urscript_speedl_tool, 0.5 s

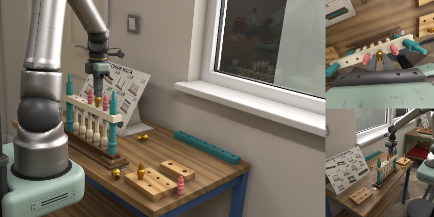R -214 408 1401, 1 100 0, 50 0 -87, 17. Base. Camera 657, 2 31 95, 100 -7 0

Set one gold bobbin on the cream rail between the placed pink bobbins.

speedl(in_tool([0.000, -0.001, 0.010, 0.00, 0.00, 0.01]), a=5)
rq_move(254)
set_base([0.000, 0.000, 0.000])
